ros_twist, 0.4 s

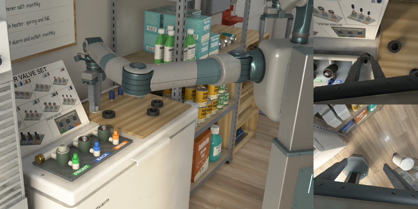R 503 -140 1162, 0 0 -100, 0 -100 0, 128. L 272 769 967, 0 0 -100, 82 -58 0, 32. Base. Camera -1382 915 1691, 89 -22 -40, -23 -97 4

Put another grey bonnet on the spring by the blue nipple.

right_twist: {linear: {x: 0.000, y: 0.000, z: 0.000}, angular: {x: 0.00, y: 0.00, z: 0.00}}
right_gripper: {position: 0.128}
left_twist: {linear: {x: -0.233, y: 0.073, z: -0.001}, angular: {x: 0.00, y: 0.00, z: 0.00}}
left_gripper: {position: 0.028}
cmd_vel: {linear: {x: 0.000, y: 0.000}, angular: {z: 0.000}}
